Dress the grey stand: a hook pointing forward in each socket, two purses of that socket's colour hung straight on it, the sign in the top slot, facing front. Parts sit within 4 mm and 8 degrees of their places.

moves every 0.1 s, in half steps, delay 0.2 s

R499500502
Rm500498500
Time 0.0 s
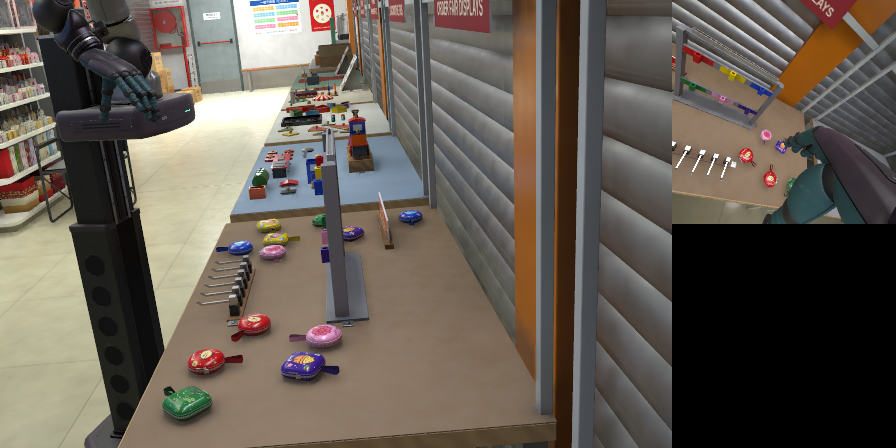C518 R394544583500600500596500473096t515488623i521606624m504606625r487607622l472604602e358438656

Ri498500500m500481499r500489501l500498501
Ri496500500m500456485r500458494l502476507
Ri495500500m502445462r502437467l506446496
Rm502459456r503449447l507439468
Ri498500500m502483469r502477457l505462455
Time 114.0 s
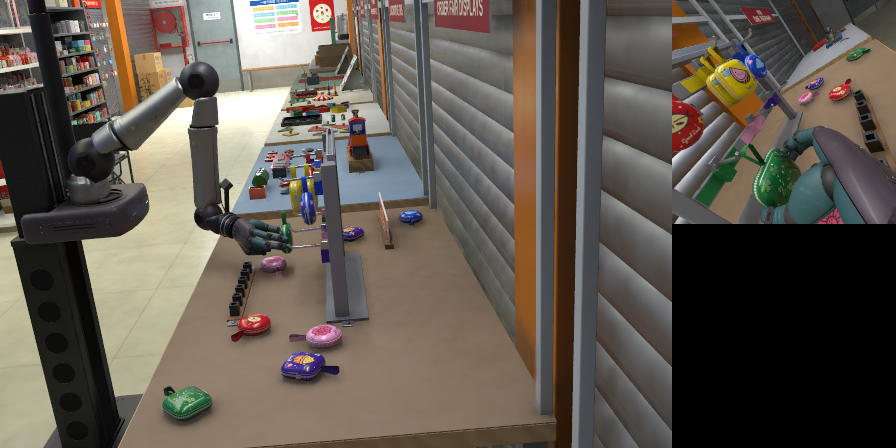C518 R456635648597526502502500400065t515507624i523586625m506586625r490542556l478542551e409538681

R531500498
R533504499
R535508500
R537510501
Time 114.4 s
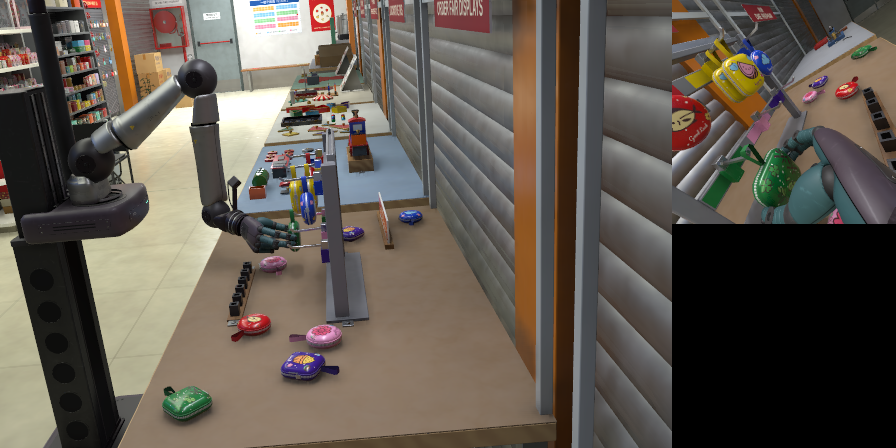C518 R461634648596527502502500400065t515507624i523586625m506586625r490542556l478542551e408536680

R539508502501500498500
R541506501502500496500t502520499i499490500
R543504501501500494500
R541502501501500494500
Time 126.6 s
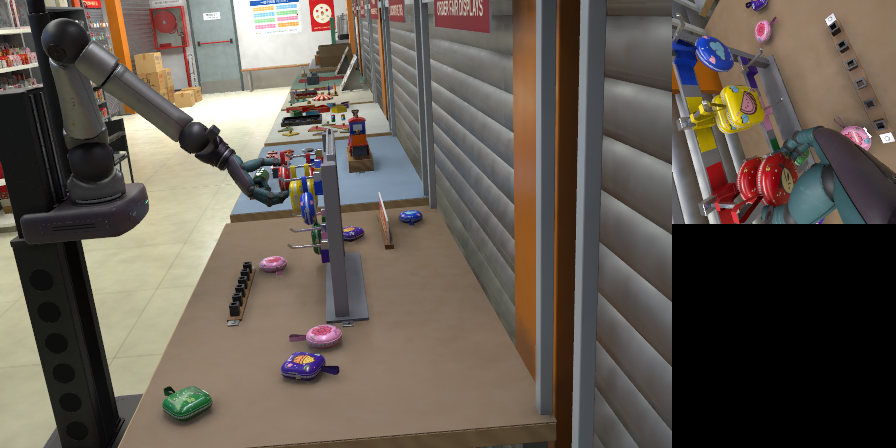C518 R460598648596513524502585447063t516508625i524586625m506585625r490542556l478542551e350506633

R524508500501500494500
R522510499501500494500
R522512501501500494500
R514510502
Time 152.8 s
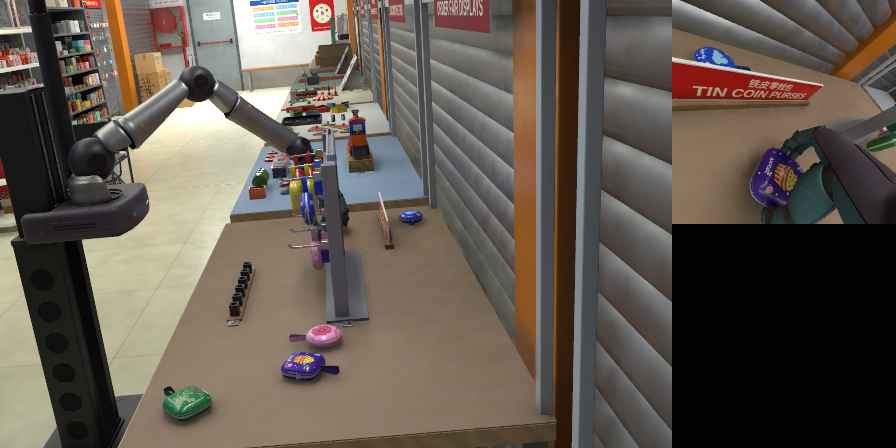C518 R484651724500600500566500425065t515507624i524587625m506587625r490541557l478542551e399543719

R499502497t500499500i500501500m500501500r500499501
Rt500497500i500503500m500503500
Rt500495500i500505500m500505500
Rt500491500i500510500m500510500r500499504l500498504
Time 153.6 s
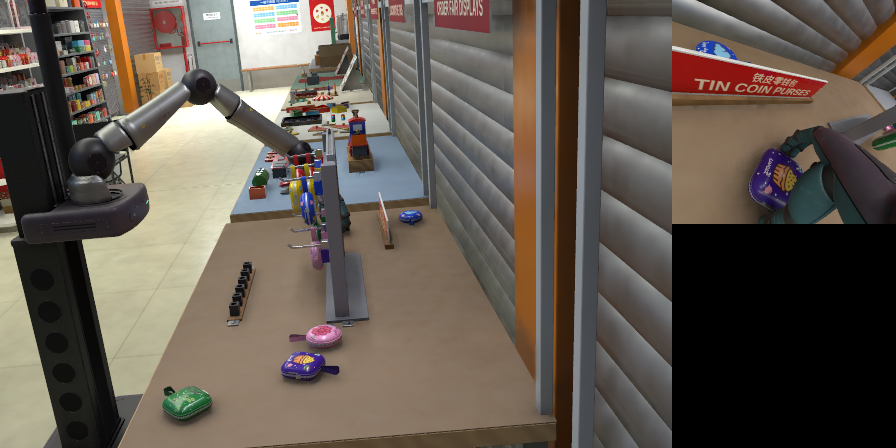C518 R484653724500600500566500425085t515497624i524597625m506596625r490540560l478540554e399544719

R496452498500496500500r500500502
R496448498498478499500
R496460498496458498500l500500501
R498474499495438496500
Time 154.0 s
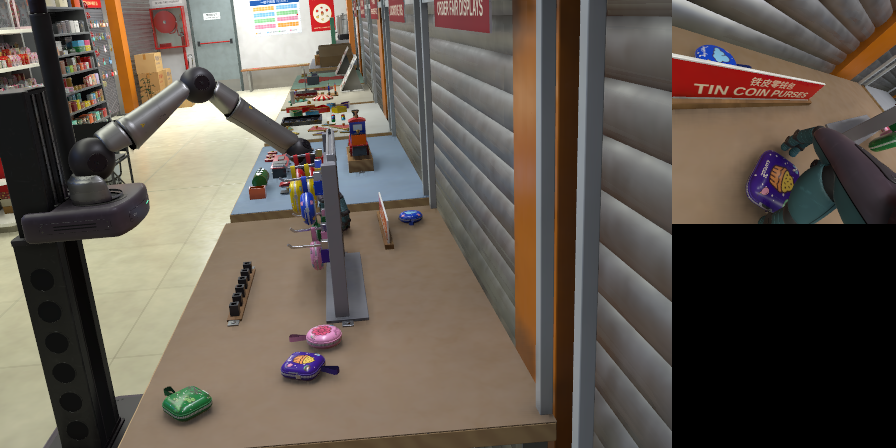C518 R484650724500600500567500425085t515497624i524597625m506596625r490541565l479539559e399542719

R498484499493424495500
R496488498493418495500
R496490498493416495500
R497490497493416495500
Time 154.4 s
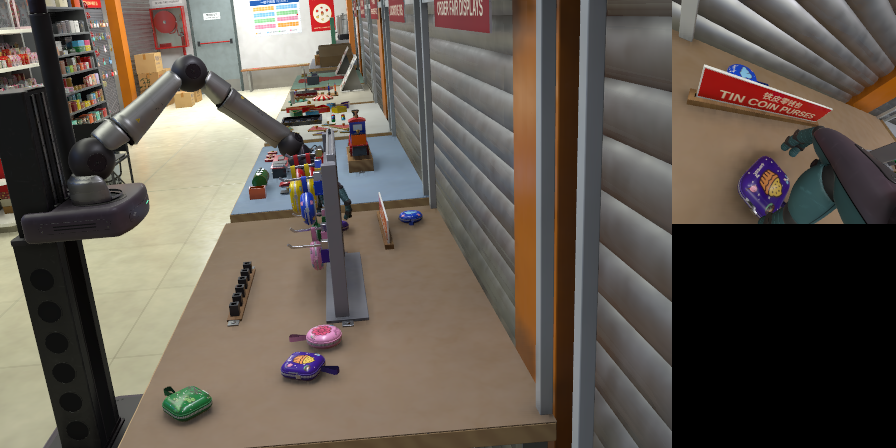C518 R484644724503600497587496451085t515497624i524597625m506597625r490540566l479539559e395534716

R496490498493416495500
R497490497493416495500
R496490498494414493500e515490461
R497492497494414493500e519496456
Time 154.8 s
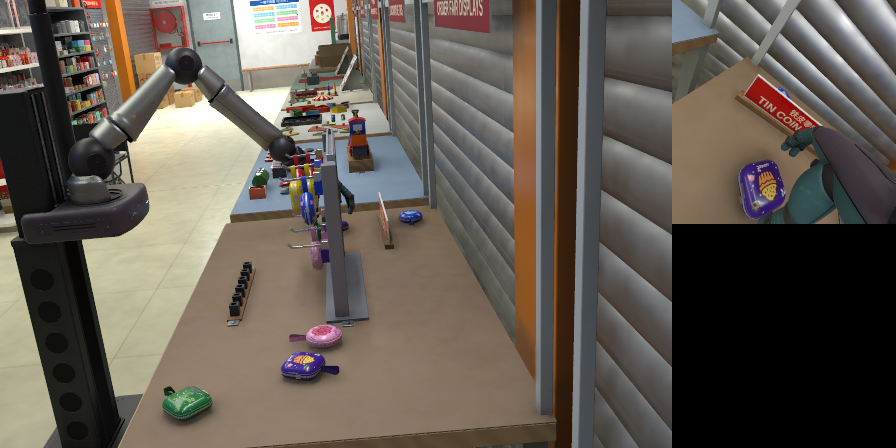C518 R484643724507600495600493501085t515497624i524597625m506597625r490540566l479539559e393529712

R496492498494416493500e523502458
R495492498493416495500e526508457
R495492496493416495500
R495492496493416495500
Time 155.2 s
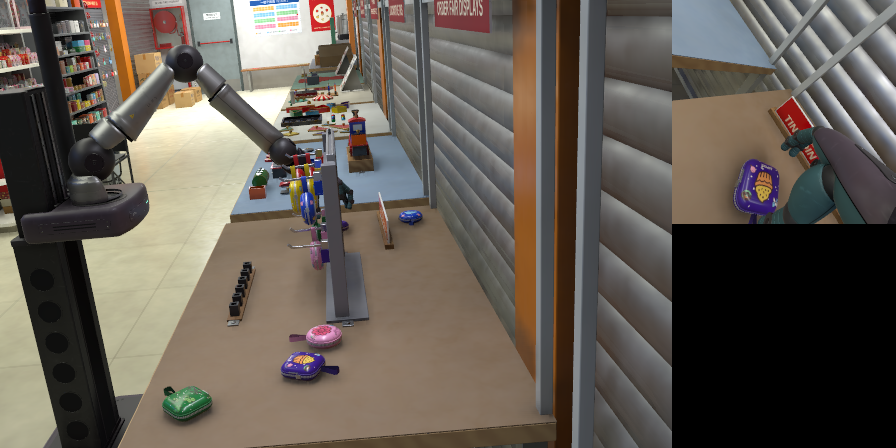C518 R484641724514599496585490551085t515497624i524597625m506597625r490540566l479539559e396527705

R497492497494416493500
R497492497494416493500
R497492497494416493500
R495494496494416493500
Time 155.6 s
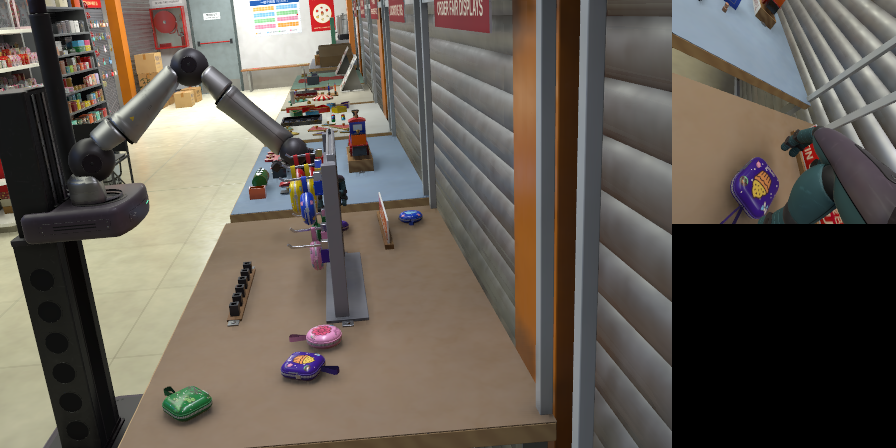C518 R484640724519598500548491587085t515497624i524597625m506597625r490540566l479539559e401530699

R497496497494416493500
R498500495494416493500
R498504495494416493500
R497504497496420494500
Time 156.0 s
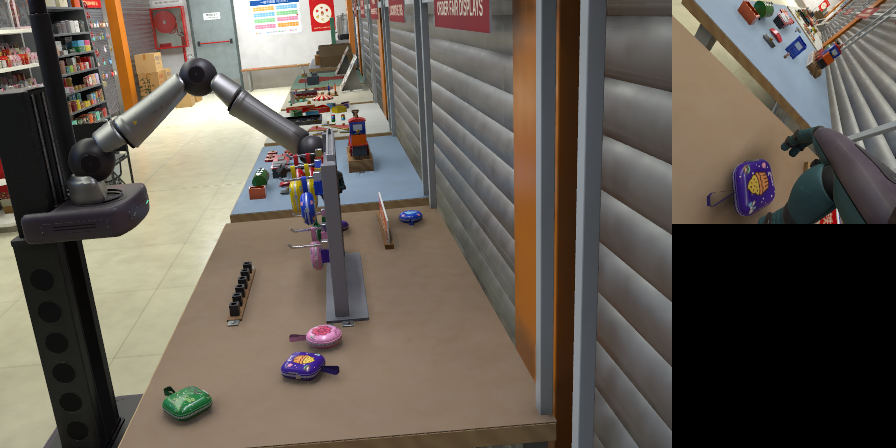C518 R484639724522597506498494600085t515497624i524597625m506597625r490540566l479539559e406537696

R497504497496428494500
R497504497496442494500
R499504497498456495500
R499502497499474497500
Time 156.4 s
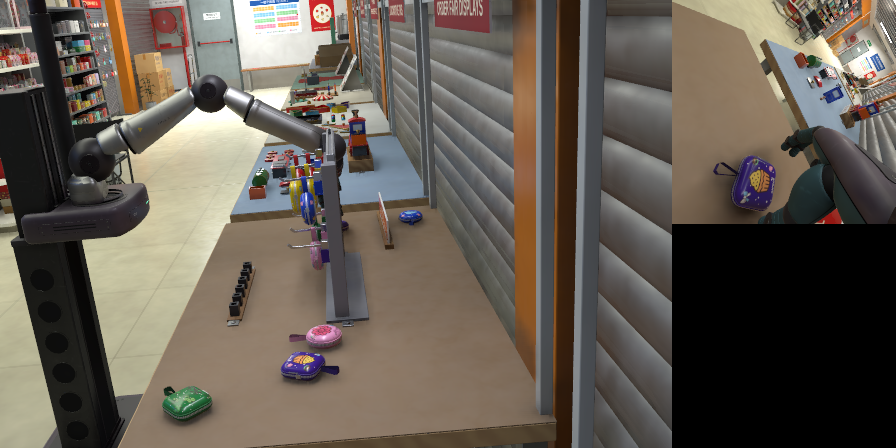C518 R484640724521597514451498587085t515497624i524597625m506597625r490540566l479539559e412548694

hold
hold
hold
R498498499500500500500
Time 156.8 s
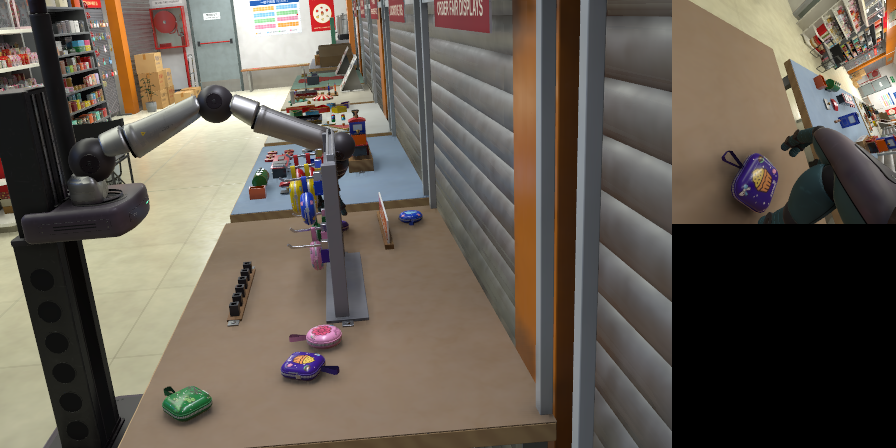C518 R484641723520597517434500575085t515497624i524597625m506597625r490540566l479539559e414554694

hold
R498512499
R497536501
R499558502
R499566502
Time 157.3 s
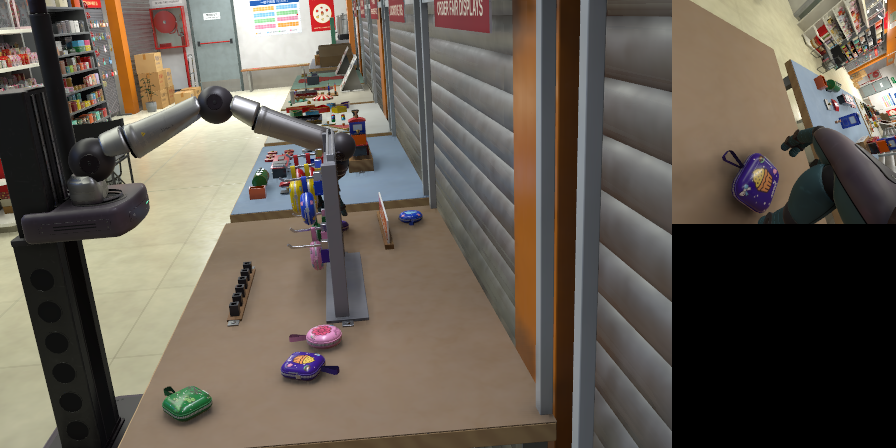C518 R484642724520597517434500575085t515497624i524597625m506597625r490540566l479539559e415555694

R500552500t500512500i500488500m500488500
R499530497
R497512497t500510500i500490500m500490500
Rt500508500i500497500m500497499l500500499
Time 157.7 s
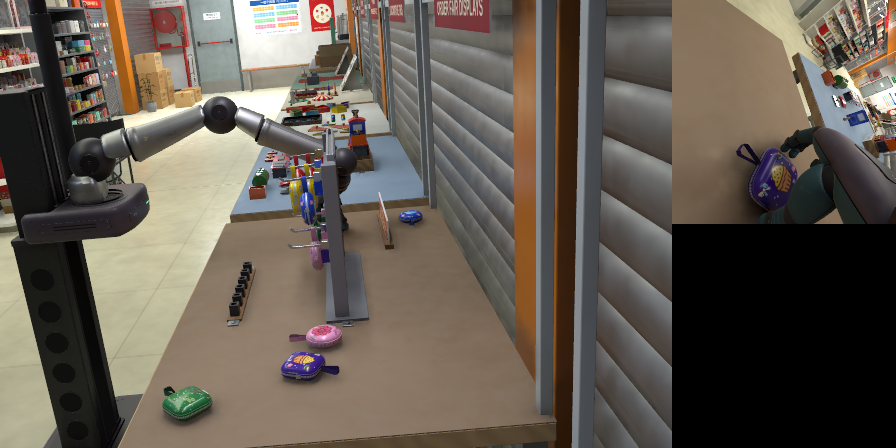C518 R484653724519597517434500575072t515503625i524590626m506590626r490540566l479539559e416562695

Rt501522499i499491500m500491499r500500497l500500498
Rt503535495i499485499m500485497l501500497
Ri499484499r500500497
Rt504535494i499482499m499482497r500500497l501501497
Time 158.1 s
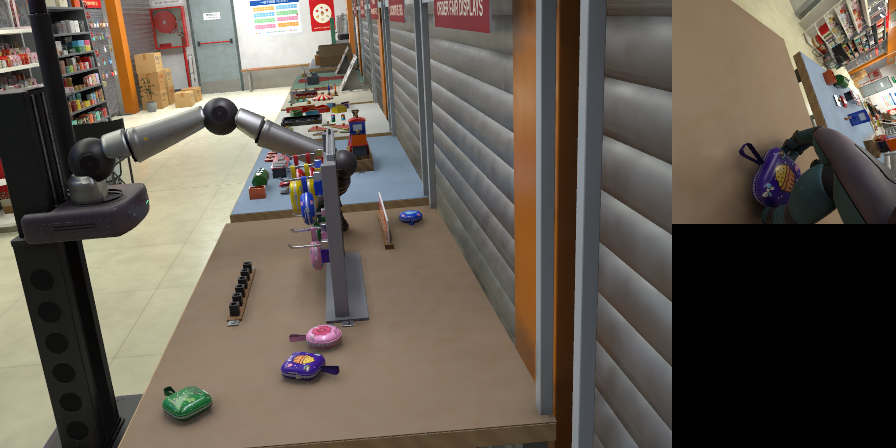C518 R484653724520597517434500575065t514507625i524587625m506587625r490540564l479539558e417563695

R492486499500502500500t503532495i499483499m499483497r500500497
R483462499t503529496i499484499m499484498r500500497l500500498e488456497
R462436497502512501500t503527496i499485499m500486498r500500497l500500498e474412500
R436422492504526502500t502525497i499486499m500487498l500500498
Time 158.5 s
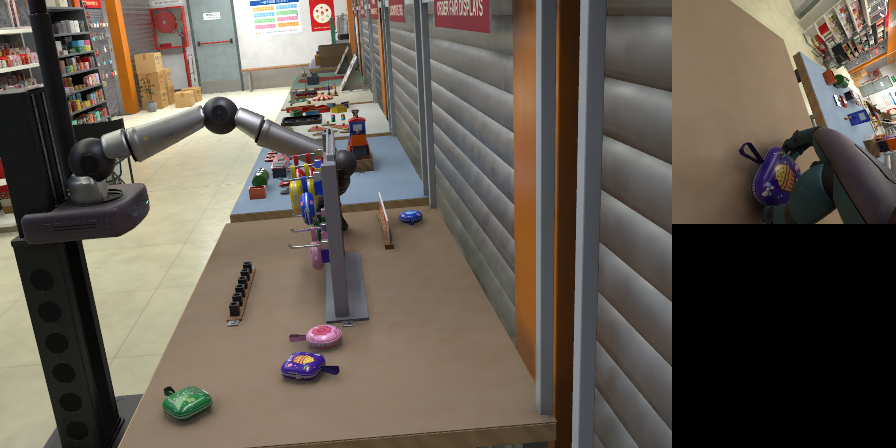C518 R484652724520597517434500575064t515508625i524587625m506587625r490540561l479540555e417562695

R413422479507544503500t501523497i499488499m500488498r500501498l500501498
R400426463513562506500t501522498i499488500
R398434444518576510500t501522498i499489500m500489499r500501498l500501499
R401442426525582513500t501521498i499490500m500490499r499501499l500501499
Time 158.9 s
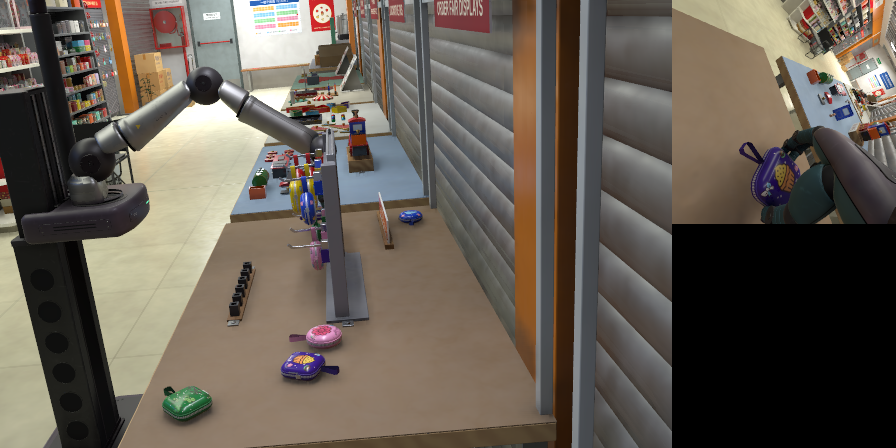C518 R473640722522596516449498586065t515507625i524586625m506586625r490541558l479540552e409542695

R410452411530582515500r499501499
R420460398536580518500r499501499l500501499
R431468387542578518500i499489499m500489498r500502499
R443476381547574516500
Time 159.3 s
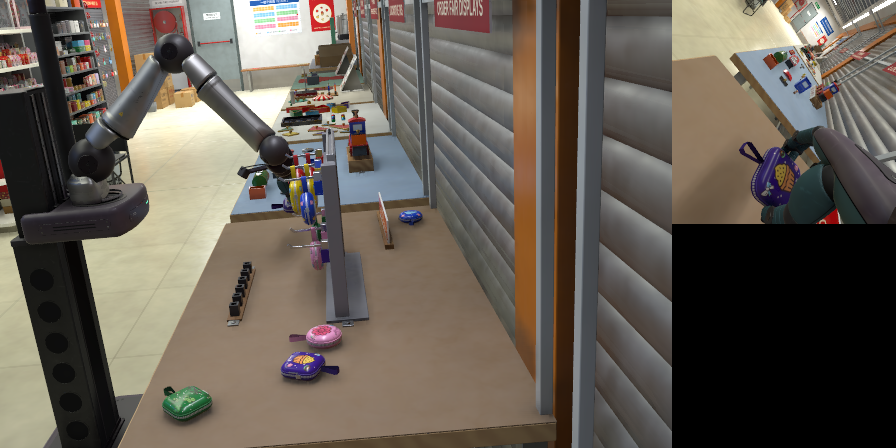C518 R457629709524595519496481598065t515507624i524587625m506587625r490542557l478541551e395520686

R452482376550572515500
R461488374551572513500
R468492373553570512500
R474498371553570512500t500520499i500490500m499491499
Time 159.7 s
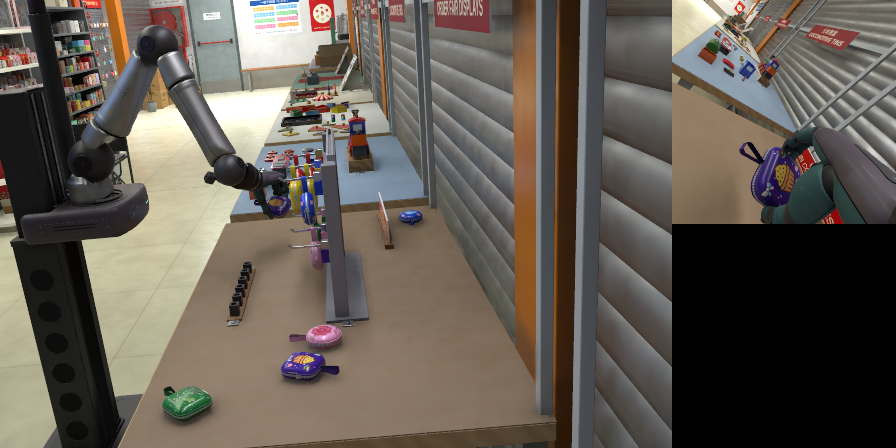C518 R447625689527590535542456580065t515507624i523586625m507586625r490543556l478542551e389514672

R480502371556568511500
R484506373557568510500
R489508375558568508500t501522498m500490499
R494510375559568506500t502524498i499489500m500489499
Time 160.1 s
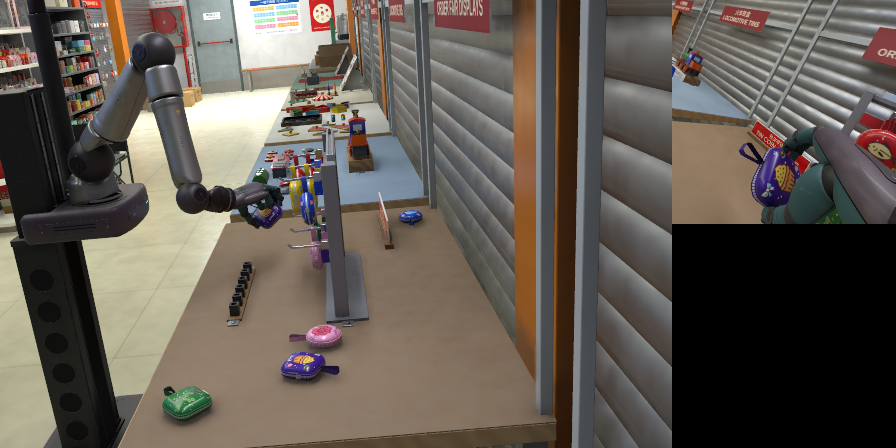C518 R443624667539578549572441537065t515506624i524586625m506586625r490543556l478542551e390518656

R499512377559566506500m500488498
R500514380559566504500
R504516382557566503500t502525497i499488499
R507518383557568503500
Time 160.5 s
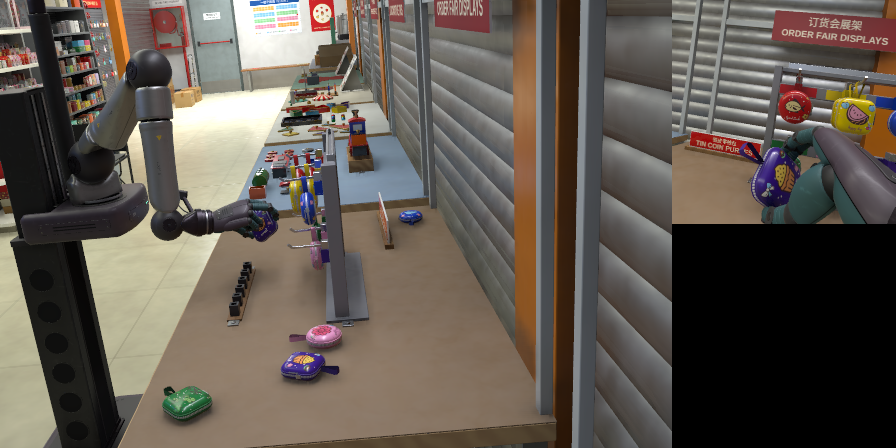C518 R443625645558560555578440483065t515507625i524586625m506586625r490543556l478542551e391526639

R510518387558568501500
R513518390559570500500
R517520392557570499500t501523498i499489500
R520520393555570498500t501522498m500489498
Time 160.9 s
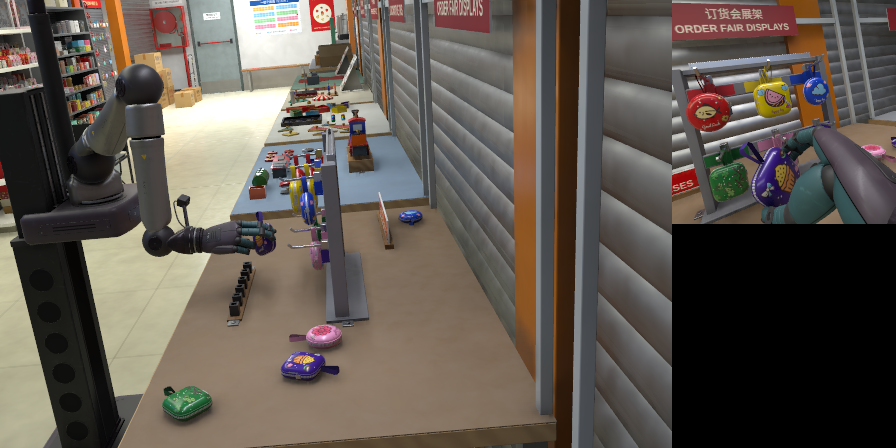C518 R445628624578543545562457434065t515507624i524586625m506586625r490543556l478542551e388533627

R524522395554568497500t501521499i499490500m500490499
R530522397550566496500
R535520404539556495500
R541516417526540496500t501524497i500488499m500488498
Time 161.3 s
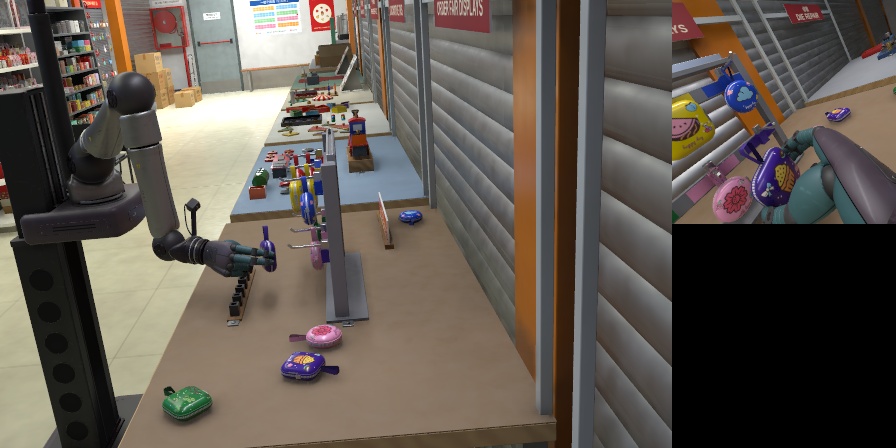C518 R450632603593529521526485405065t515507625i523586625m506586625r490543556l478542551e385537620

R535512439513522499500t501527497i499487500m500487498
R522504466t502528496i499486499
Rt502527497i499487500
Rt502526497i499487499
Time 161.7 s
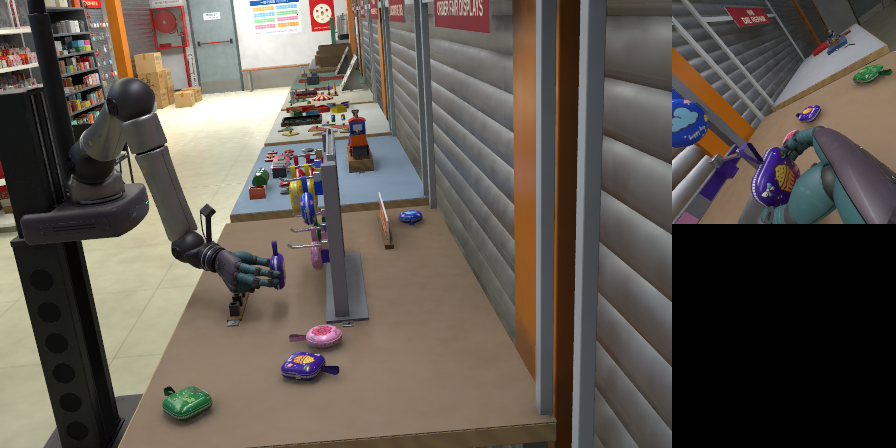C518 R456635589597525503504500400065t514507625i524586625m507586625r490543556l478542551e385540618

hold
Rt502525497
hold
hold
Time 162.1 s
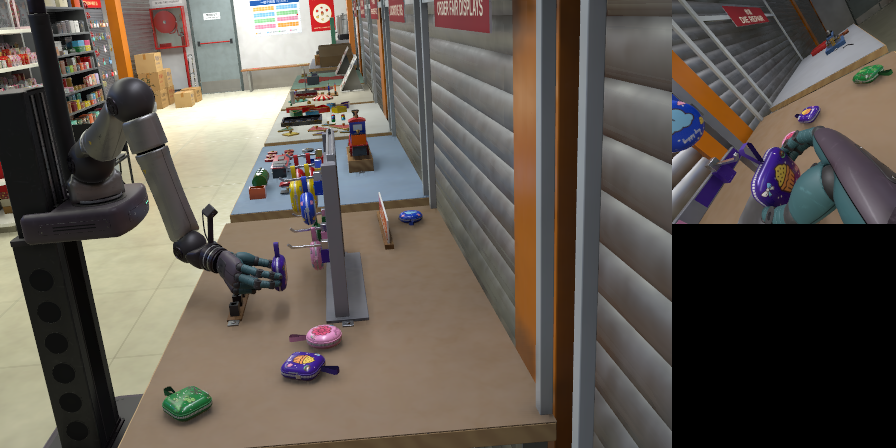C518 R457635588597526503503500400064t515507625i524586625m507586625r490543556l478542551e385540618

R498498505t502524497i499488499m499488498
Ri499489500
Rt502523498m499489498
Rt502522498
Rt501521499i500489500m500490499
hold
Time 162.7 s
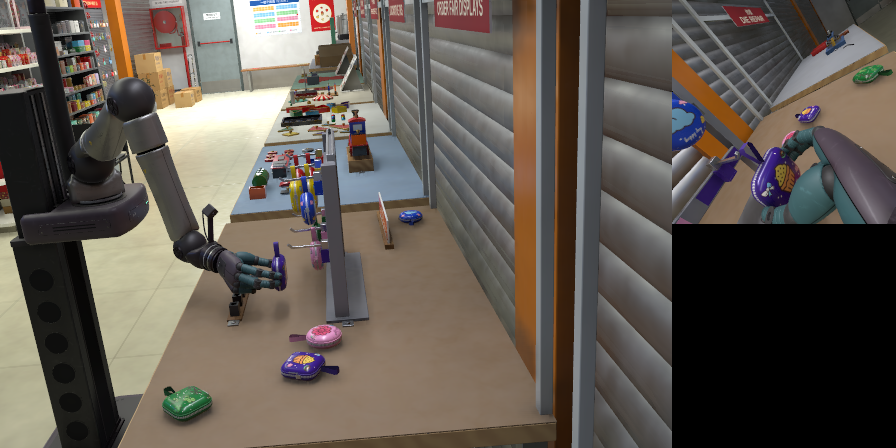C518 R457635588597526503503500400065t515507624i523587625m506586625r490543556l478542551e385540618

R499498502t501521498
R506496501t501525497i499488499m500488498
R515496500498500499500t501528496i499486499m500487497
R523494501
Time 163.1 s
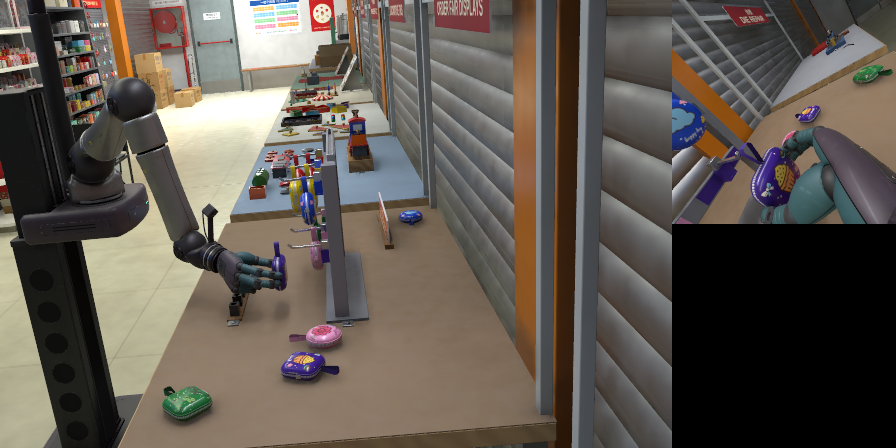C518 R457635588597526503503500400065t515507625i524586626m506586625r490543556l478542551e385540618

R530496502t502526497i499487499m500487498
R531500503498500499500t502525497i499488499m499488498
R531504503t502523498i499489500
R533508504t502522498m500489499
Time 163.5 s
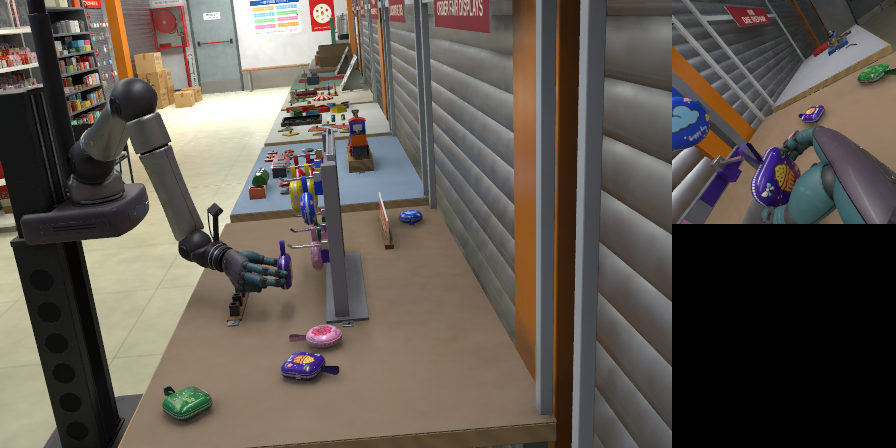C518 R460634588597526503503499400064t515507624i524586625m507586625r490543556l478542551e386540619

R536508503t502521498i499490500m500490499
R540508502501500498500
R542506503500500496500t501522498i500489499m500489498
R543504501501500494500
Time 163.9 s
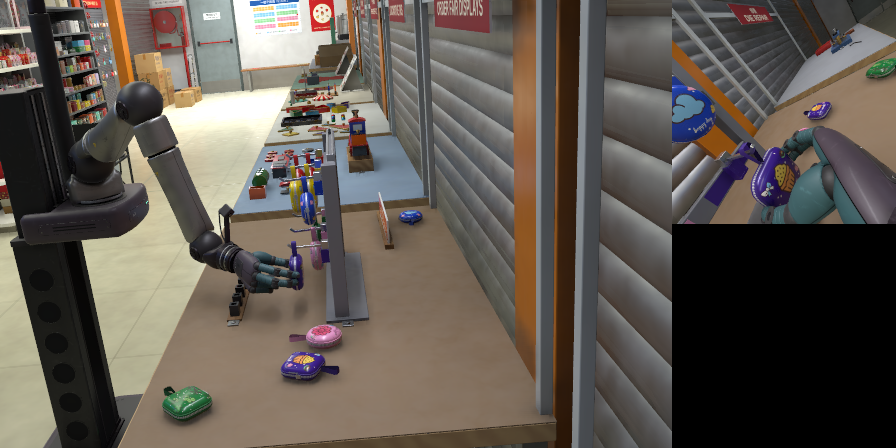C518 R467635588597525503503498400065t515507624i524587626m506587625r490543556l478542551e389543620

R540502502501500492500
R527504503501500494500
R512504503
R499504502t501520499i499490500m499490499
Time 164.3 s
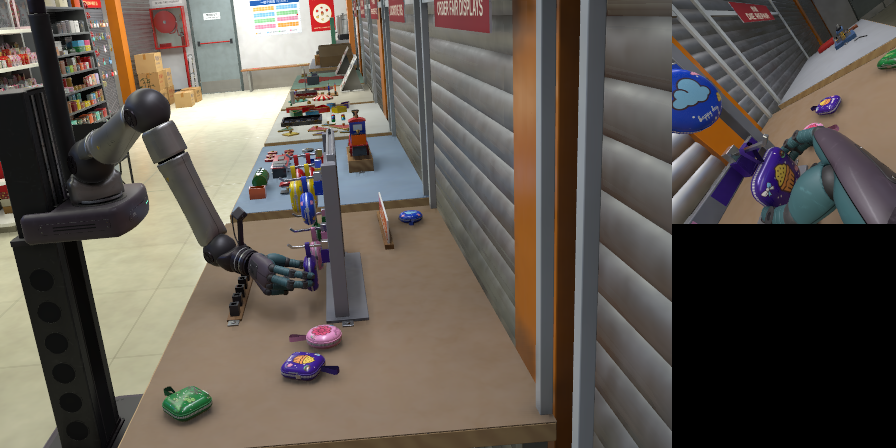C518 R475637588597522503503499400065t515507624i524587625m507586625r490543556l478542551e392547620

R496502500t501516499i499492500m499492499
Rt500506500i500497500m500497500
R497500501t500499500i500501500m501501500
Rt500497500i500503500m501503500
